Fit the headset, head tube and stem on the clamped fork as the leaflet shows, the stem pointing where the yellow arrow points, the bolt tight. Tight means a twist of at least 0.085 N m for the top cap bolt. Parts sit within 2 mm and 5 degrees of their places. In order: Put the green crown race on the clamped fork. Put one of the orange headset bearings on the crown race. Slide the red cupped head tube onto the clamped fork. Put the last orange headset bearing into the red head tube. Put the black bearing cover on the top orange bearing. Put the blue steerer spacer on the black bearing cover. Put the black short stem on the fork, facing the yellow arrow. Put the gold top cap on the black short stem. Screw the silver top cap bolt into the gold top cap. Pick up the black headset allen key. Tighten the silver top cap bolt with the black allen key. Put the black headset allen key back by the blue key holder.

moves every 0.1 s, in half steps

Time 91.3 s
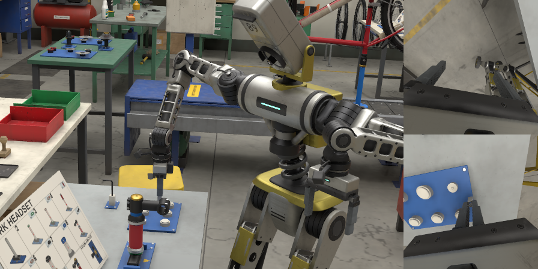C518 R473720752500600500500500600009e493609791 L583655573500600500435500576110e652615587

hold
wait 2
R500484500
R501468498
R499456490500496500500
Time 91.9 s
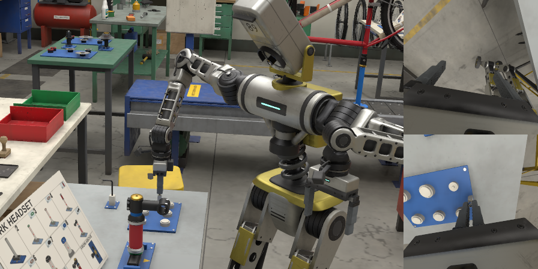C518 R473717752500600500500500600009e495607793 L583655573500600500435500576110e652615587

R498450477500490500500e525490513
R494448451500480500500e507500504
R491446425500470500500e484512492
R491446414501464498500e469520485
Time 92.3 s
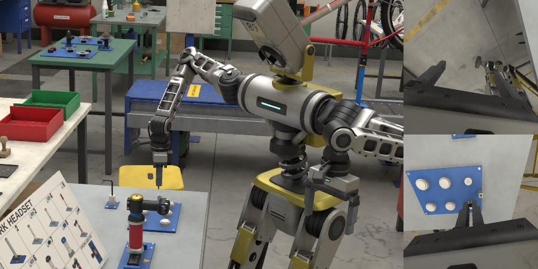C518 R472706742500600500486500599009e496607793 L583655574500600500435500576110e652615587

R489444410500462500500
R491444411500462500500
R492444409500464500500
R490446408500464500500
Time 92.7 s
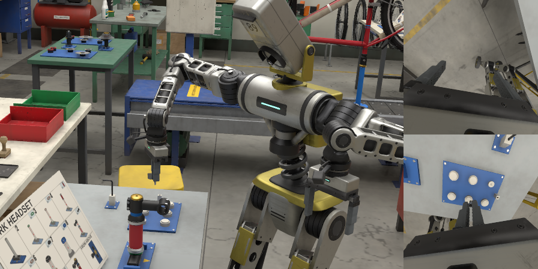C518 R470694723500600500459500591009e486612787 L583655574500600500435500576110e652615587

R489450407500462500500
R488454404498462499500
R489458403498464499500
R490462401500464500500
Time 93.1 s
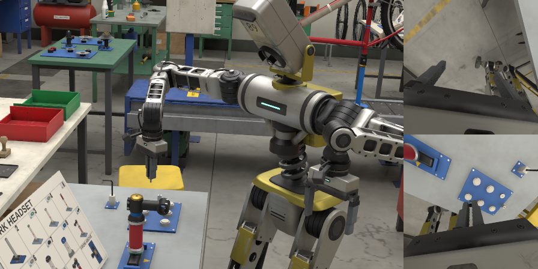C518 R468684702500600500436500577009e473617773 L583655574500600500435500576110e652615587

R490464401500464500500
R488466400500462500500e450502401
R488466400500462500500
R488466400500464500500
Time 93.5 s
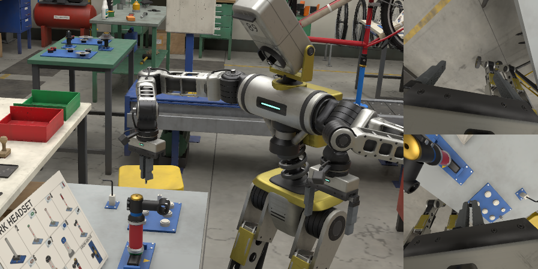C518 R466676681500600501417500556009e462618752 L583655574500600500435500576110e652615587

R490466401497464501500
R488466400497462501500
R489468403500464500500
R491472411500468500500
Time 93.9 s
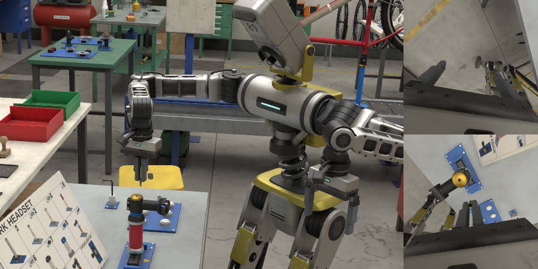C518 R464669660501600500405500532009e458617731 L583655574500600500435500576110e652615587

R493482426499472502500
R494504453499482502500
R496524476499492502500
R497522493
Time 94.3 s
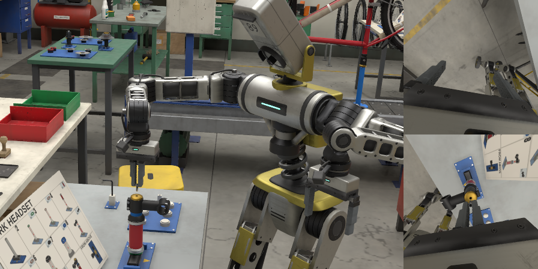C518 R463669648500600500402500518009e458617720 L583655573500600500435500576110e652615587

R500508500
hold
hold
R500506500
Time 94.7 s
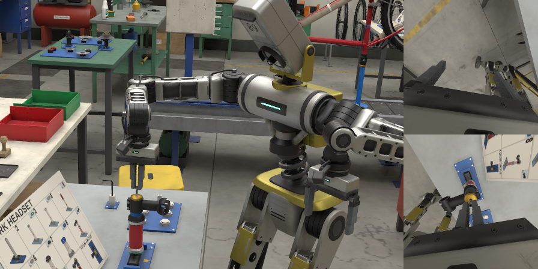C518 R463670648500600500402499518009e458617720 L583655573500600500435500576110e652615587

R500508500
R500510500
R500508500
R500506500
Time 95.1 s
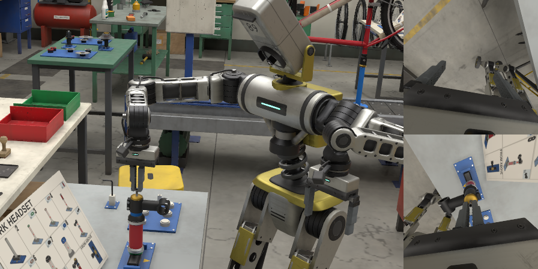C518 R463672648500600500402500518009e458618720 L583655573500600500435500576110e652615587

R500504500
hold
hold
hold
R500504500
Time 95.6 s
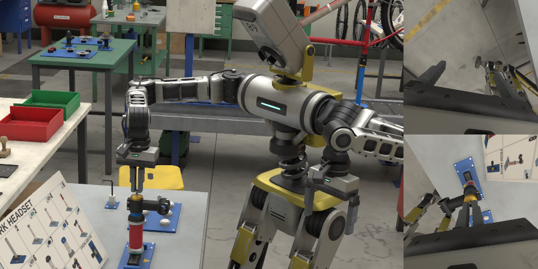C518 R463672648500600500402500518009e458619720 L583655573500600500435500576110e652615587

R498508499
R498510499
R500508500
hold
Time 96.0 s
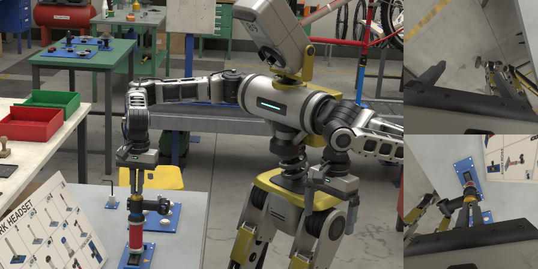C518 R462674648500600500402500518009e458619720 L583655573500600500435500576110e652615587

R500504500500508500500
R500502500500546500500e500498500
R500502500500586500500
R500502500498606499500
